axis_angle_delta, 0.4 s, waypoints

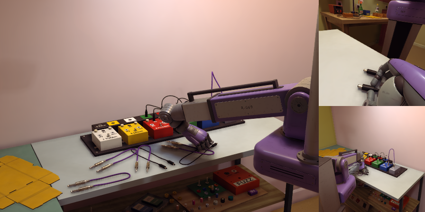R 504 -61 -3, 3 -51 -86, -100 -4 -1, 0, tips 17 34 104, 19 58 104, 6 37 87, -9 31 78, -18 32 70. Base. Camera -447 1348 797, 61 -71 -34, -76 -64 -2

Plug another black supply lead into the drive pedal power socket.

position: 0.0 -0.1 -0.4; rotation: -0.83 -0.54 0.12 1.2; thumb: 0.0 0.5 -0.3; index: 0.1 -0.6 -0.3; middle: 0.0 -0.2 -0.4; ring: 0.0 -0.1 -0.4; little: 0.2 -0.1 -0.4
base: 0.0 0.0 0.0
